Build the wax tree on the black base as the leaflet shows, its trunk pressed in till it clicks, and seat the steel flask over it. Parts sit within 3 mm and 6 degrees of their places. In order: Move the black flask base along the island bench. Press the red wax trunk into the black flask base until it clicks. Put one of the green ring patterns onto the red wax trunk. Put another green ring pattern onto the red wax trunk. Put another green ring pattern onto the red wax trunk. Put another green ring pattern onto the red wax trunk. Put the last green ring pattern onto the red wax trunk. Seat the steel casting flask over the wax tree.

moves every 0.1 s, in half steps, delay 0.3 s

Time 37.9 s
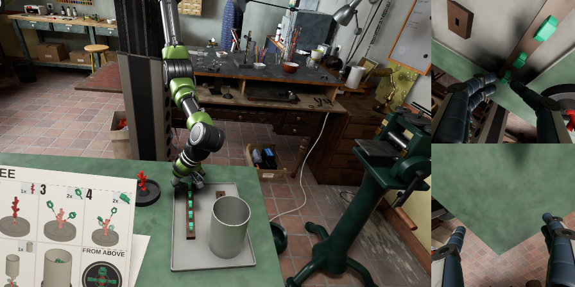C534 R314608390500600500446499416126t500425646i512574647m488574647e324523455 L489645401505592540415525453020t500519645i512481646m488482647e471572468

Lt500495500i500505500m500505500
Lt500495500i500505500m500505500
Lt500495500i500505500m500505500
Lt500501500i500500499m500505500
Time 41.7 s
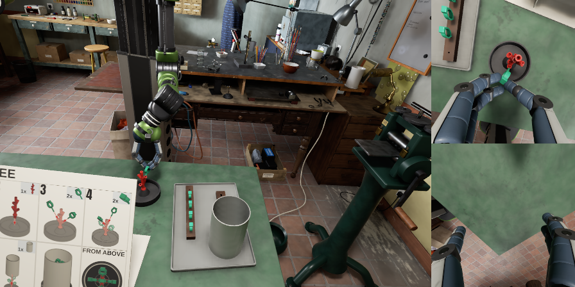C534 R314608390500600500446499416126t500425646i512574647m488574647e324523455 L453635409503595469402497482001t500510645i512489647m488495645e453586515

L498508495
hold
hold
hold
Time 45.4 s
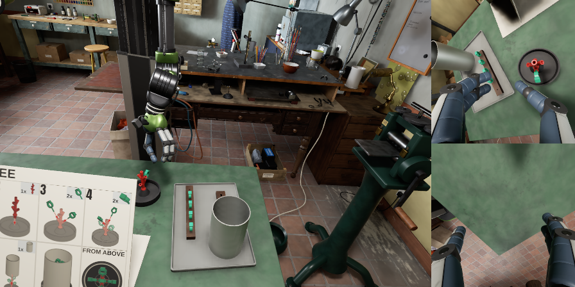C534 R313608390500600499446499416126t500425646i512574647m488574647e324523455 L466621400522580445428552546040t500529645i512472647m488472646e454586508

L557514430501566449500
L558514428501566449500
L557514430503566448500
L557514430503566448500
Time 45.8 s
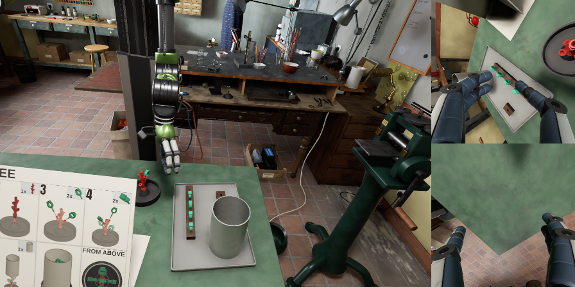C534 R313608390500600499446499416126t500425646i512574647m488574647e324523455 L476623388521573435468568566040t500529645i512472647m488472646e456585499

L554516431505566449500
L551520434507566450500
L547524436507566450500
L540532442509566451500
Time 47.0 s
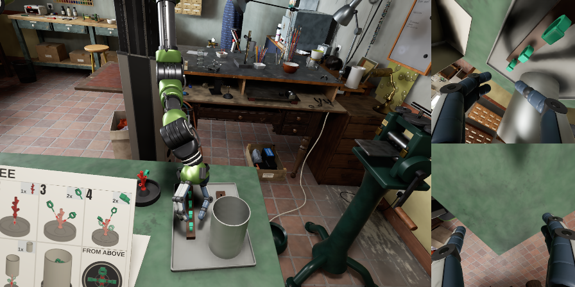C534 R314608390500600500446499416126t500425646i512574647m488574647e324523455 L495638360500571430583539541040t500529645i512472647m488472646e462578476

hold
hold
L500512500t500495500i500505500m500504500
L500524500
L500528500i500505500m500504500
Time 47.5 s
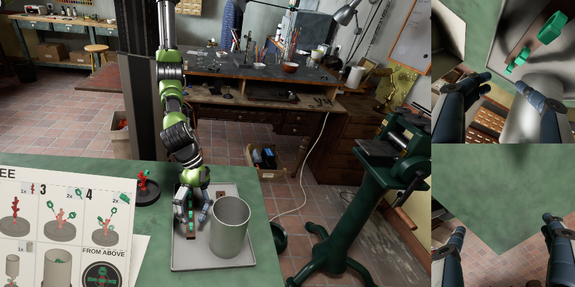C534 R314608390500600500446499416126t500425646i512574647m488574647e324523455 L495640359500572430585537537040t500529645i512472647m488472646e462578475

L499522502t500495500i500505500m500504500
L499512502i500505500m500504500
Lt500496500i500505500m500504500
Lt500496500i500505500m500504500
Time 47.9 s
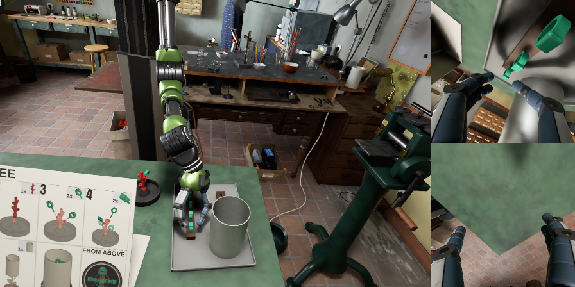C534 R314608390500600500446499416126t500425646i512574647m488574647e324523455 L495643359499572430585537537031t500524645i512477647m488476646e462577474

Lt500496500i500505500m500504500
Lt500496500i500505500m500504500
Lt500496500i500505500m500504500
Lt500496500i500505500m500504500
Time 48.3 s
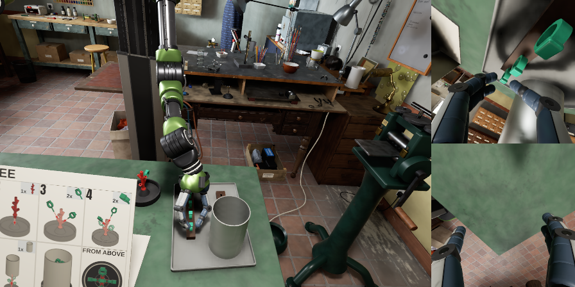C534 R314608390500600500446499416126t500425646i512574647m488574647e324523455 L495645359500572430585537537020t500519645i512483647m488480646e462577474

Lt500496500i500505500m500504500
Lt500496500i500505500m500504500
Lt500496500i500505500m500504500
Lt500501500i500501499m500504500
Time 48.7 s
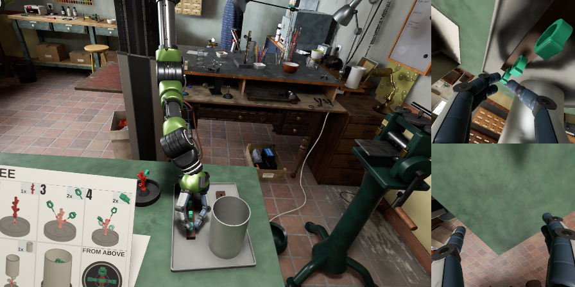C534 R314608390500600500446499416126t500425646i512574647m488574647e324523455 L495645359500572430585537537011t500514645i512488647m488485646e462577474

Lt500501500i500500499m500504500
Lm500504501
Lm500504501
L500494504m500505500
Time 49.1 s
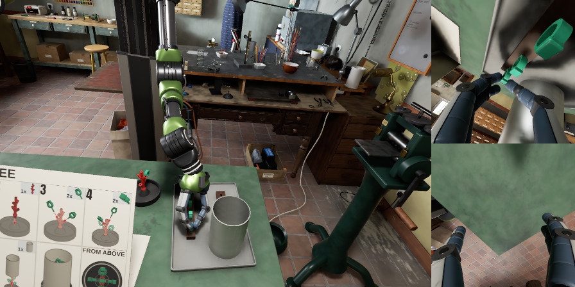C534 R314608390500600500446499416126t500425646i512574647m488574647e324523455 L495645359500572430585537537006t500513646i512490648m488489646e462577474

L500488504t500497499i500502499m500501499
L499478502t500494498i500505499m500502498
L499470502i500505498
L499460502t500495498m500502499
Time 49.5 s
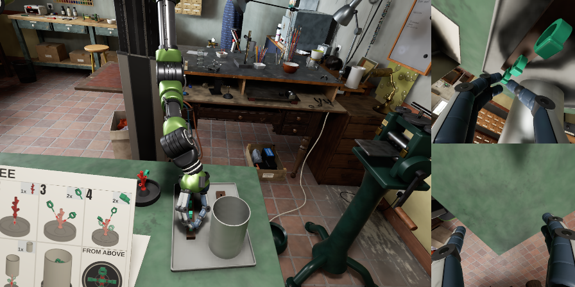C534 R314608390500600500446499416126t500425646i512574647m488574647e324523455 L495645359500572430585537537005t500514646i512489647m488493647e462577474

L495456502501500498500i500506498
L478452500508504497500
L453452501517508497500
L425456512529514496500t500497499
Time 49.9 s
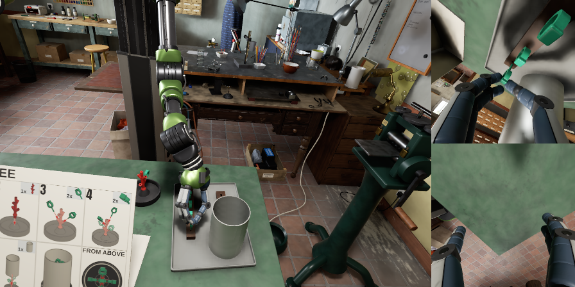C534 R314608390500600500446499416126t500425646i512574647m488574647e324523455 L495640359500572430585537537001t500511645i512490647m488495645e462577475

L404466526538518496500
L396478543542522496500
L394486552544524497500
L394494561546526498500
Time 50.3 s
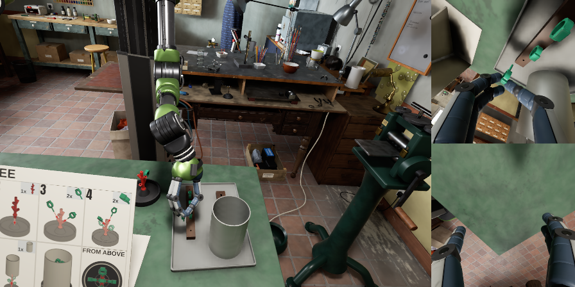C534 R314608390500600500446499416126t500425646i512574647m488574647e324523455 L487633360498579439588531537001t500511645i512490647m488496645e460577474

L395498564546526498500
L398502566543528499500
L401504565541528498500
L412506561538526499500
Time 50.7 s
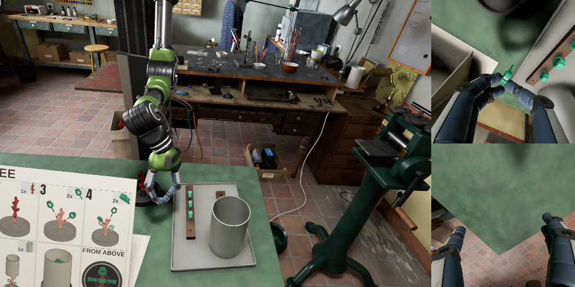C534 R313608390500600500446499416126t500425646i512574647m488574647e324523455 L469631369493592461593521531001t500511645i512490647m488496645e455577472

L424506554534524499500
L446506542528518498500
L464506531519514498500
L481504520512508499500
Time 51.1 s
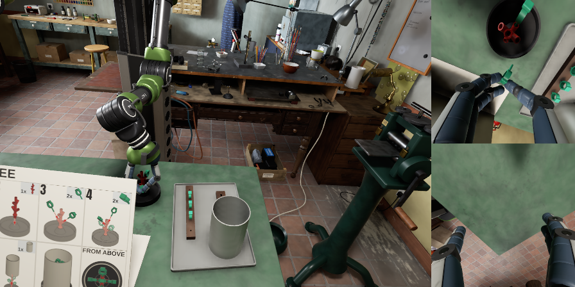C534 R313608390500600500446499416126t500425646i512574647m488574647e324523455 L453632379490598484597513520001t500511645i512490647m488496645e450576472

Li500507497
L497500505502502501500
hold
hold
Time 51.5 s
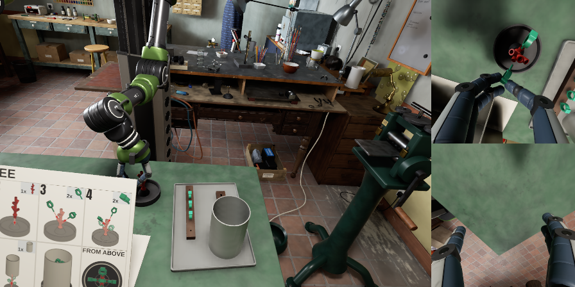C534 R313608390500600500446499416126t500425646i512574647m488574647e324523455 L447633384490599495598511514001t500511645i512490647m488496645e447576471

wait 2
L503500504503498504500
L504504504506496505500
L506506505507496508500
L505508507506498505500
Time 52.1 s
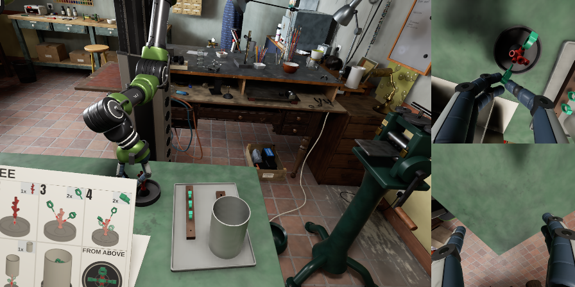C534 R313608390500600500446499416126t500425646i512574647m488574647e324523455 L447633384490599496598511513001t500511645i512490647m488496645e447576471

L505508509
L504508511
L503510513
L501508512
